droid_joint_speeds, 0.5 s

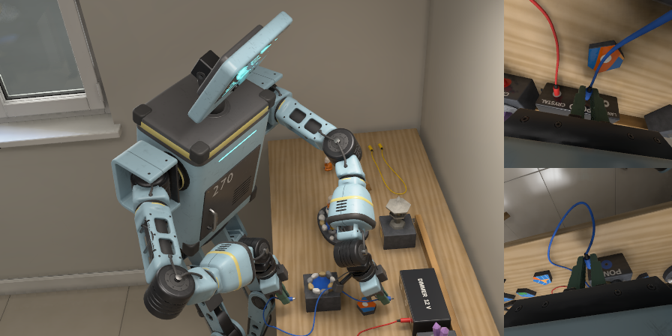R joints 97 44 -115 131 44 -62 64, 354 -132 59, 27 21 -94, -60 80 0, 11. L joints 102 -7 -122 58 76 -69 112, 587 19 53, 35 28 -89, -62 79 0, 11. Torso joints 479. Base. Camera 1082 -1034 1398, -53 60 -60, 80 60 -10

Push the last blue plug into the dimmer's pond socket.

[-0.16, -0.26, 0.04, -0.14, -0.10, -0.07, 0.13, 1.00, -0.13, -0.03, 0.01, -0.33, 0.00, 0.10, -0.26, 1.00, 0.000, 0.000, 0.000, 0.000]
